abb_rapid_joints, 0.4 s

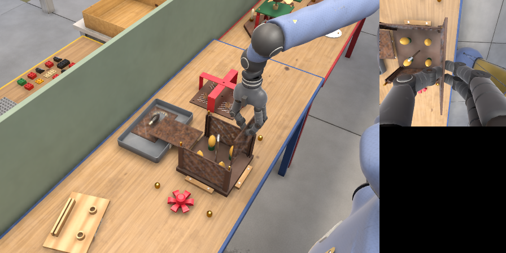R joints 139 54 -126 132 -77 29 -23, 535 -314 266, -9 4 -100, -99 -8 9, 0, tips 0 -12 176, 15 10 178, -15 10 178. Torso joints 634. Base. Camera 172 504 1161, 41 -56 -72, -79 -61 2
MoveAbsJ [139.2,54.5,-125.9,131.8,-76.8,29.1,-23.4], vmax, fine, tool0;
g_MoveTo 0.0;
Set_thumb [0.0,-11.6,176.3];
Set_index [15.2,9.7,178.2];
Set_middle [-15.2,10.4,177.7];
Set_torso [634.4];
Set_base [0.0,0.0,0.0];

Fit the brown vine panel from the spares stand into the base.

MoveAbsJ [138.5,52.8,-126.6,132.6,-76.2,27.4,-21.6], vmax, fine, tool0;
Set_thumb [0.0,-1.7,171.8];
Set_index [15.2,1.4,174.6];
Set_middle [-15.2,3.8,175.1];
Set_base [0.1,0.0,0.0];
